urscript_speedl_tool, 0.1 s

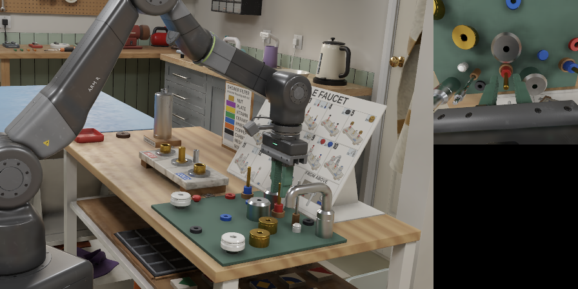R 167 425 1288, 0 100 0, -49 0 87, 26. Base. Camera 495, 1 25 97, 100 -6 0

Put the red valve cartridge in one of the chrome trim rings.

speedl(in_tool([0.003, -0.003, 0.028, 0.00, 0.00, 0.00]), a=5)
rq_move(196)
set_base([0.000, 0.000, 0.00])
